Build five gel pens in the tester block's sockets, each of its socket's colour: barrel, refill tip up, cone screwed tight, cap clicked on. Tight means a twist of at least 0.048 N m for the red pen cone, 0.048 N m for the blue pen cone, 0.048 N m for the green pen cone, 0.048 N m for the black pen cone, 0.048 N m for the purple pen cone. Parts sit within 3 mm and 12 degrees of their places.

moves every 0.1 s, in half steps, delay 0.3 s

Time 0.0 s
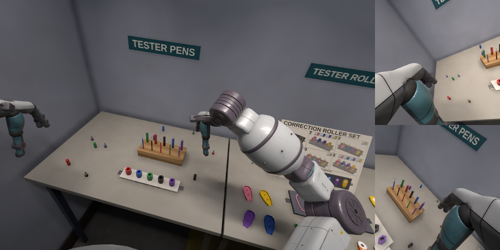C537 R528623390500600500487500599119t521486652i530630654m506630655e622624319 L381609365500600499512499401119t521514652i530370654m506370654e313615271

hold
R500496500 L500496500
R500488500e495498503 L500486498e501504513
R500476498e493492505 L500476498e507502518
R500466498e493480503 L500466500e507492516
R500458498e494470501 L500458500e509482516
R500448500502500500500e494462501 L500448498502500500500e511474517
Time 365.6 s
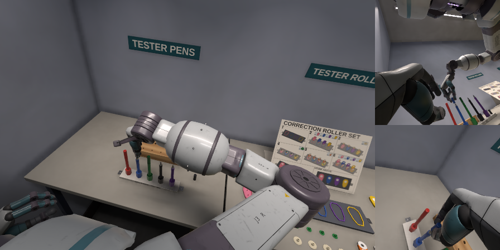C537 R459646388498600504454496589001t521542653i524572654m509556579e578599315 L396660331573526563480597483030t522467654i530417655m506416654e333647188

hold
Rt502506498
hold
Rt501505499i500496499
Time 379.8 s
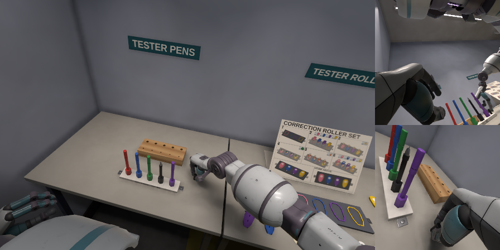C537 R527678390496600508455491589001t521542653i524572655m509554589e595598267 L396660331573526563480597483030t522467654i530417655m506416654e333647188

R464394495498492500500e505468503
R449400491500490500500m500500496e501472515
R435408489500490500500e500480520
R421418486498488502500m500500496e497486532
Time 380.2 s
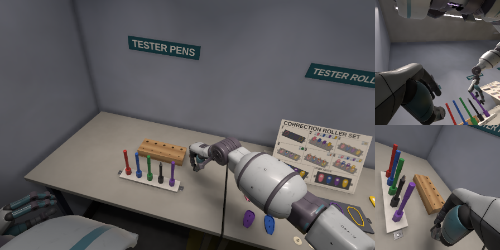C537 R522657389496600508451491587001t521542653i524572656m509554584e596592267 L396660331573526563480597483030t522467654i530417655m506416654e333647188

R411430484498488502500
R408442483500490500500m500501498
R406456480500492500500
R418478483500494502500
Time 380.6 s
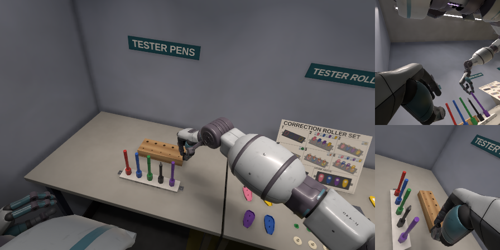C537 R506638386495600507444491582001t521542653i524572656m509554580e596588273 L396659331573526563480597483030t522467654i530417655m506416654e333647188

R439510487500496502500
R463534492e494512521
R485542495
R498532500
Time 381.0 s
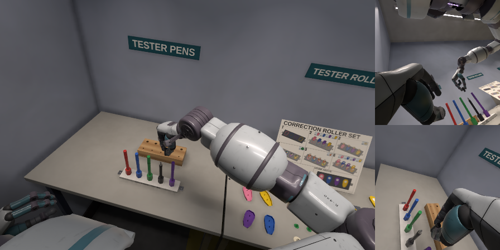C537 R488634382495600507440491580001t521542653i524572656m509555579e593590283 L396660331573526563480597483030t522467654i530417655m506416654e333647188

R500516500
hold
R500500500
hold
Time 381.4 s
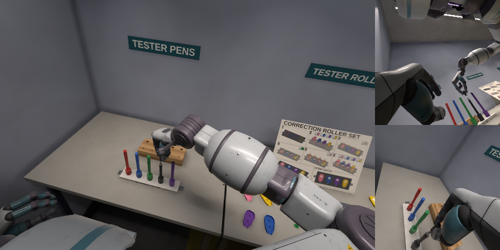C537 R486640382494600507440491580001t521542653i524572656m509555579e593592284 L396659331573526563480597483030t522467654i530417655m506416654e333647188

R500508500
R500522500
R500532502
R500534502
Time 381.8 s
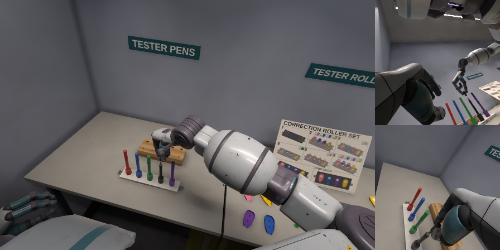C537 R486641382494600507440491580001t521542653i524572656m509555579e593592284 L396660331573526563480597483030t522467654i530417655m506416654e333647188

R500526500
hold
hold
hold
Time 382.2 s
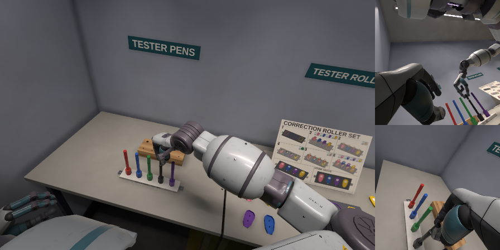C537 R486648382494600507440491580001t521542653i524572656m509555579e592595284 L396660331573526563480597483030t522467654i530417655m506416654e333647188

hold
Rt501504499i501496499
Rt500499500i500499500
Ri500501500
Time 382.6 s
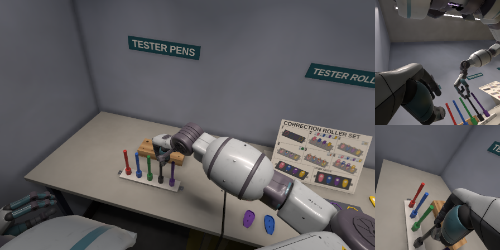C537 R486648382494600507440491580001t521542653i524572656m509555579e592595284 L396660331573526563480597483030t522467654i530417655m506416654e333647188

hold
Rt500499500i500501500
Ri500501500
Rt500495500i499505500m500500501
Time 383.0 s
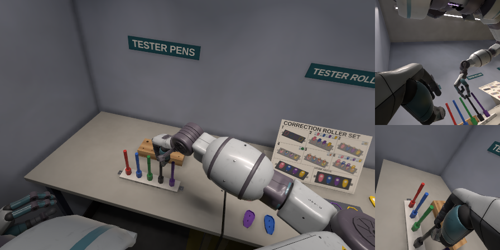C537 R486648382494600507440491580003t521540654i524573656m509555579e592595284 L396660331573526563480597483030t522467654i530417655m506416654e333647188

Rt501493500i499509499m500497504
Ri499507499m500499509
Rt501498500m500499507
hold
Rt500501500m500500503
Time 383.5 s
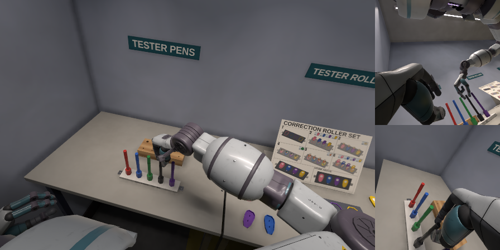C537 R486648382494600507440491580011t521535654i523580655m509553582e592595284 L396660331573526563480597483030t522467654i530417655m506416654e333647188

R500488500
R500466500m500500503
R500450500m500500503
R500448500e501474504
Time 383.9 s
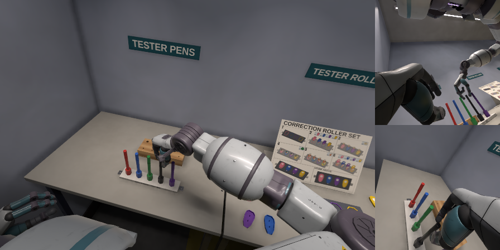C537 R486648382494600507440491580013t522534654i523582655m509553588e592595284 L396660331573526563480597483030t522467654i530417655m506416654e333647188

R500462500m499501502
hold
Rm500501501
hold
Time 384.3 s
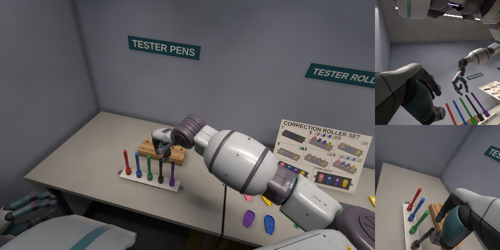C537 R486637382494600507440491580013t522534654i523582655m509553591e593590284 L396659331573526563480597483030t522467654i530417655m506416654e333647188

hold
Rt505502500i500504501m500500502
Rt534518496i499527500m499501517
Rt558540481i501562490m496537555
Rt556560462i510576474m494601552
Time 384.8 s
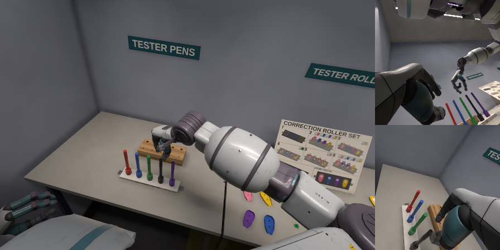C537 R486637382494600507440491580013t522534654i523582655m509554593e593590284 L396660331573526563480597483030t522467654i530417655m506416654e333647188

Rt525569448i513560469m499623516
R500498500t494557454i511533476m502591481
Rt489531473i507513488
R500500500t493509493i502500501m501508493
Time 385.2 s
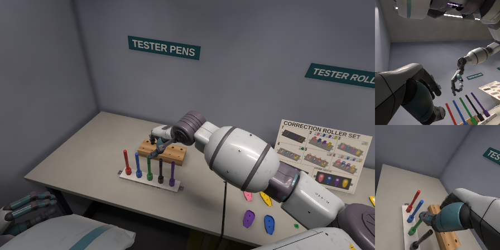C537 R486637382494600507440491580034t587583628i528653640m503621657e593590284 L396660331573526563480597483030t522467654i530417655m506416654e333647188

Rt499491508i493472523m499474516
Rt492473517i489432535m499416519
Rt478458515i490403525m501382479
Rt462448502i497417507m503408445
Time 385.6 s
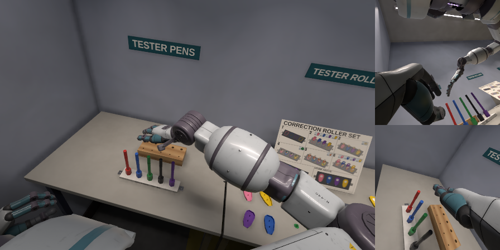C537 R486637382494600507440491580032t579624593i536672626m506682633e593590284 L396660331573526563480597483030t522467654i530417655m506416654e333647188

Rt462455491m502459446
Rt475472491
Rt488490494m501498492
Rt497498498i500495499
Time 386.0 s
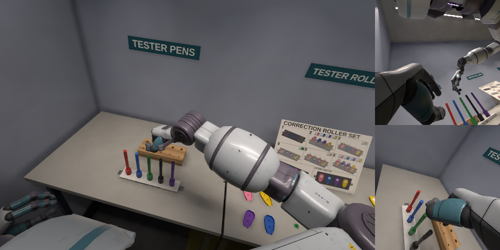C537 R486637382494600507440491580000t549576608i525570656m508557608e593590284 L396660331573526563480597483030t522467654i530417655m506416654e333647188

R508500500499488504500t498499498i500498499m500500498
R521502496502466509500
R532502494504452511500i500498499
R531502496503448513500i500501500
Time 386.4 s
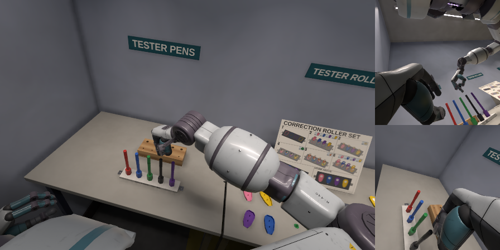C537 R486637382494600507439491579000t532555601i525563655m509554594e593590284 L396660331573526563480597483030t522467654i530417655m506416654e333647188

R527500499501448515500i500501500e496532499
R524502501499444516500e488546518
R526502501498434518500e482544539
R531502500496436518500e480536549
